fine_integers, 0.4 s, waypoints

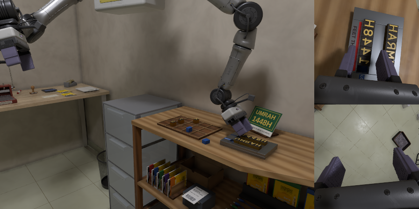R 517 -32 1203, 0 35 -94, 72 65 24, 94. L -29 567 919, 15 68 -72, 98 -21 0, 42. Camera 889 738 1260, -81 -53 -26, -55 84 0
51742,-3242,120276,-11588,-27285,-4935,9400,-2901,56694,91920,-19851,-15983,-7995,4197

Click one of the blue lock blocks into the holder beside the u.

51735,-3234,120270,-11601,-27280,-4933,9400,-2511,51563,94077,-19940,-15908,-7995,4197
